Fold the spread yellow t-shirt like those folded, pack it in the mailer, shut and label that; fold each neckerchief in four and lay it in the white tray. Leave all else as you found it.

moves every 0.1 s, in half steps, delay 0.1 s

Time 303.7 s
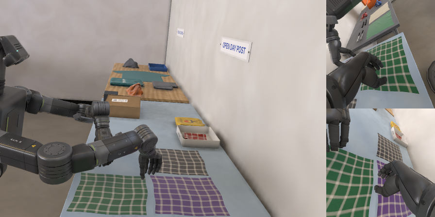C516 R491650514498600501525500597032t515523624i521570626m504570625r488571622l472572609e428609443 L442650530498600499461501592031t515476624i521430625m504430625r487429622l473428609e406629620

R490530501500474498500 L448530429498528498500
R490534501500474498500 L455536438498530498500
R492538501500474498500 L464538451498528498500
R494546502500476496500 L479546468498524498500
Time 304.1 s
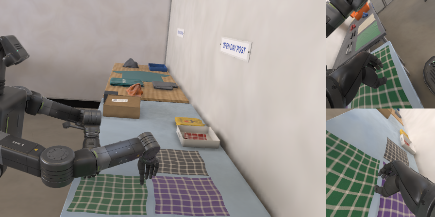C516 R490657514499600501507499600032t515523624i521570626m504570625r488571622l472572609e428613446 L432657515499600499480501598031t515476624i521430625m504430625r487429622l473428609e409634610

R496552502500482498500 L487552483500518498500
R496548502 L494550496500510500500
R498538500 L496540500
R498522500 L500522502
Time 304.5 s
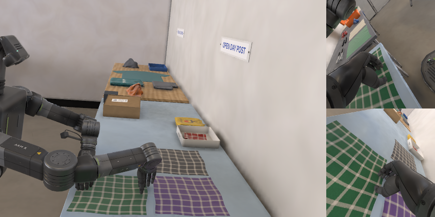C516 R489667514500600502494498600032t515523624i521570626m504570625r488571622l472572609e429618450 L430667511500600499494501600031t515476624i521430625m504430625r487429622l473428609e408639607

hold
hold
hold
Rt500504500i500494499m500496500r500494500l500495500 Lt500495500i500505500m500505500r500505500l500505500
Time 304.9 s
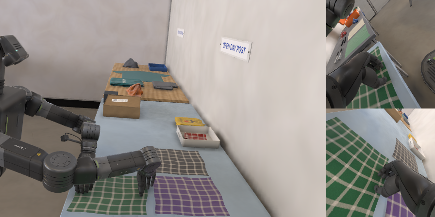C516 R489669514500600501494499600032t515523624i521570626m504570625r488571622l472572609e428620450 L430669511500600498494502600032t515476624i521430625m504430625r487429622l473428609e407640607

R498504500
Ri500495500m500496500r500494500l500495500 Li500505500m500506500r500505500l500505500
Rt500504500i500497500m500496500r500494500l500494500 Lt500495500i500505500m500506500r500506500l500505500
Ri500496500m500496500r500494500 Lt500495500i500505500m500506500
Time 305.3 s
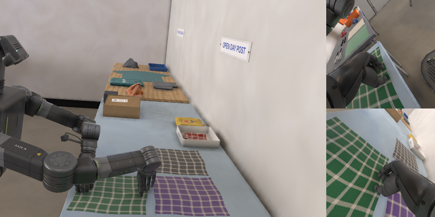C516 R489669514500600501494499600025t515525624i521564625m504566625r488564622l472567609e428620450 L430669511500600499494501600024t515474624i521435625m504436626r487435622l472433609e407640607

Rt500504500i500496500m500495500r500494500l501494500 Lt500495500i500505500m500506500r500506500l500504500
Rt500505500i500496500m500495500r500494500l501494500 Lt500494500i500506500m500506500r500506500l500504500
Rt500505500i500496500m500495500r500494500l500494500 Lt500494500i500506500m500506500r500506500l500504500
Rt500506500i500496500m500495500r500494500l500495500 Lt500493500i500506500m500506500r500506500l500504500
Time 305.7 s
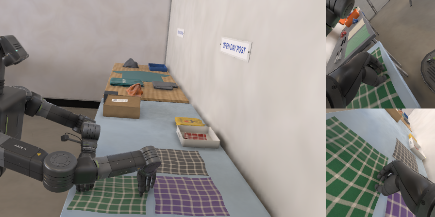C516 R489669514500600501494499600016t515528624i521559625m504559625r487556622l473559609e428620450 L430669511500600499494501600013t515471625i521442626m504444626r487443622l472439609e407640607

Rt500506500i500496500m500495500r500494499l500495500 Lt500492499i500507499m500506499r500506500l500504500
Rt500506500i500496500m500495500r500494499l500494500 Lt500491499i500507499m500506499r500506500l500504500
Rt500506500i500495500m500495500r500495500l500494500 L498506500t500491499i500506499m500505500r500506499l500504500
Rt500507500i500495500m500495500 Li500504499l500504500
